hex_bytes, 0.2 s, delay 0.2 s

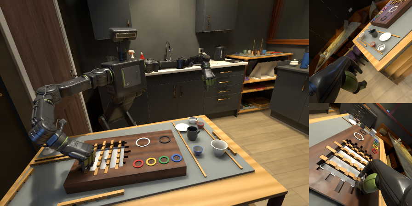R -314 471 494, -2 100 6, 99 1 12, 1, tips 15 36 124, 16 58 126, 6 45 62, -10 42 56, -22 42 51. L 351 357 1052, 4 100 -3, -3 3 100, 14, tips 15 -27 125, 16 -67 126, 6 -44 74, -10 -41 66, -22 -39 59. Base. Camera 536, -3 39 92, 100 7 0

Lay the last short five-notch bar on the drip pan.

80380779F800800800EB67FE7C68007FF823800800800800800800800800800800800800800800800800DBA800800800800800800800800800800800800800800800800800800
